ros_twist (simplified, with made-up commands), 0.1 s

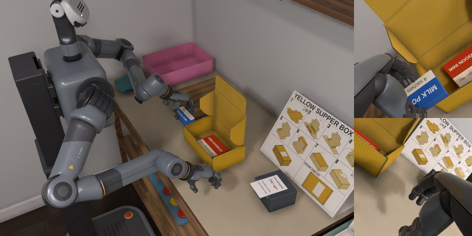R 342 -403 95, 13 -1 -99, 99 -1 13, 52, tips 17 12 123, 27 81 125, 6 81 124, -16 81 120. L 456 -28 138, 7 0 -100, -100 -2 -7, 50, tips 17 -13 124, 26 -79 125, 6 -80 124, -15 -79 121. Base. Camera -108 -1217 1123, 32 73 -61, 89 -45 -6

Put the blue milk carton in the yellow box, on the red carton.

right_twist: {linear: {x: 0.000, y: 0.000, z: 0.000}, angular: {x: 0.00, y: 0.00, z: 0.00}}
right_gripper: {position: 0.053}
right_thumb: {thumb_x: 0.000, thumb_y: 0.000, thumb_z: 0.000}
right_index: {index_x: 0.000, index_y: 0.000, index_z: 0.000}
right_middle: {middle_x: 0.000, middle_y: 0.000, middle_z: 0.000}
right_ring: {ring_x: 0.000, ring_y: 0.000, ring_z: 0.000}
left_twist: {linear: {x: 0.013, y: -0.244, z: -0.001}, angular: {x: 0.00, y: 0.00, z: 0.00}}
left_gripper: {position: 0.035}
left_thumb: {thumb_x: 0.000, thumb_y: 0.000, thumb_z: 0.000}
left_index: {index_x: 0.000, index_y: 0.000, index_z: 0.000}
left_middle: {middle_x: 0.000, middle_y: 0.000, middle_z: 0.000}
left_ring: {ring_x: 0.000, ring_y: 0.000, ring_z: 0.000}
cmd_vel: {linear: {x: 0.000, y: 0.000}, angular: {z: 0.00}}
